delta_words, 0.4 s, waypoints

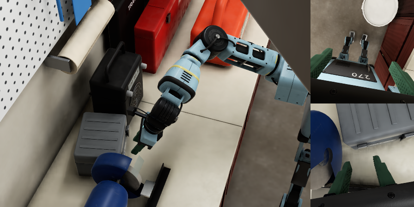R -79 1369 1020, -46 88 5, 10 0 100, 42. L 616 1164 917, 0 100 0, -95 0 33, 110. Camera 1533, -1 75 66, 100 1 0

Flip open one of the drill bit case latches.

R left 29 down 51 away 5 ccw 1 L right 0
